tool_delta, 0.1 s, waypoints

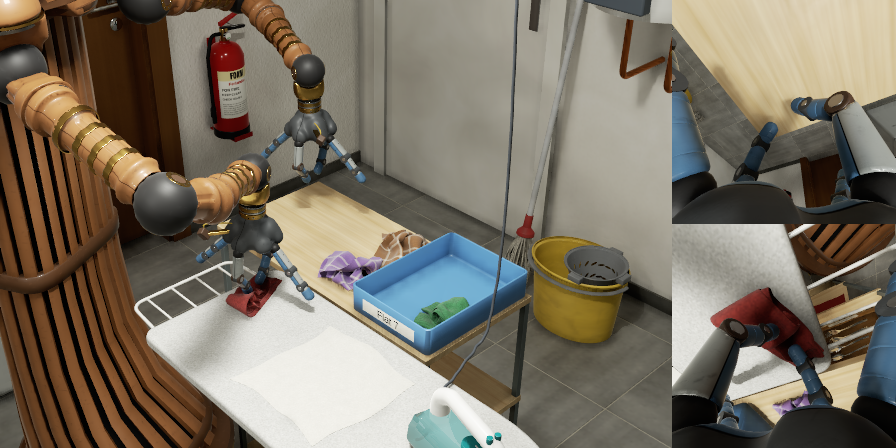R -213 1212 1756, -5 100 -2, 48 4 87, 25, tips 0 -22 179, 146 0 158, 0 22 179, -146 0 157. L -86 1145 2160, 0 100 0, -50 0 -87, 34, tips 0 27 179, 146 0 157, 0 -27 179, -146 0 158. Base. Camera 2124, -1 52 86, 100 2 0

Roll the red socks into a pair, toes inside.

R500500497500500500499t500500500i500500500m500501500r501500501 L500500500501500499501i500500500m500500500r500500500 B500500500
